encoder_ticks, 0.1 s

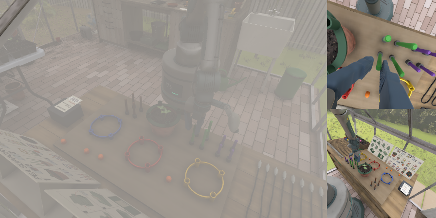R joints -43 36 119 0 25 30, 370 315 934, -1 -1 -100, -22 98 0, 22. Torso joints 276. Base. Camera 885 570 1533, -57 -49 -66, -68 73 4
1561,2457,3407,2047,2331,2394,22,276,0,0,2048

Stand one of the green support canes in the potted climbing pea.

1562,2459,3405,2047,2333,2393,0,276,0,0,2048
